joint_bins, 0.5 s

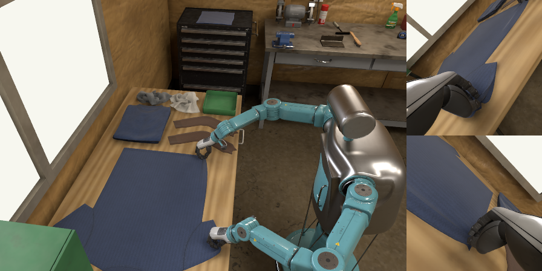R joints 91 28 -86 68 54 -58 50, 708 -183 835, 1 0 -100, 100 0 1, 0, tips 15 43 122, 21 56 124, 4 54 123. L joints 93 65 -94 101 65 -45 32, 581 317 834, 1 0 -100, -97 25 -1, 0, tips 15 -47 121, 22 -57 124, 3 -54 123. Torso joints 212. Base. Camera 563 1003 1979, 9 -76 -64, -99 -13 1

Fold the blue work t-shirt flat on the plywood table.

128 128 128 128 128 128 128 0 128 129 127 128 127 127 128 128 128 128 128 128 128 128 128 128 0 128 128 128 127 129 127 129 129 128 128 128 128 128
